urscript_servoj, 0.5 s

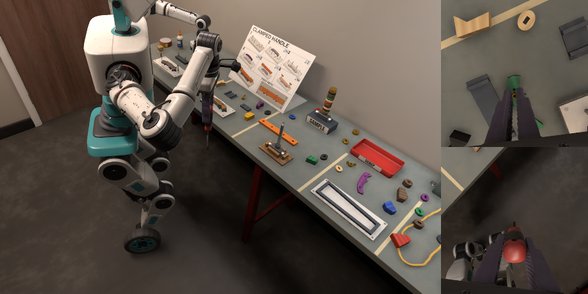R joints 116 71 -84 125 -64 110 -96, 315 -299 250, 0 0 -100, -42 -91 0, 33. L joints 88 72 -96 108 87 -83 -41, 417 370 43, 0 0 -100, -98 -22 0, 8. Torso joints 322. Base. Camera 155 -1097 889, 19 69 -70, 98 -21 5
servoj([2.0267, 1.2464, -1.4649, 2.1884, -1.1245, 1.9150, -1.6770]) # right
rq_move(190) # right
servoj([1.5330, 1.2521, -1.6702, 1.8791, 1.5212, -1.4492, -0.7212]) # left
rq_move(239) # left
set_torso([0.322])
set_base([0.000, 0.000, 0.0000])

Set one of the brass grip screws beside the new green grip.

rq_move(255) # right
servoj([1.5220, 1.2514, -1.6750, 1.8784, 1.5125, -1.4334, -0.7201]) # left
rq_move(244) # left
set_base([0.000, 0.000, 0.0003])
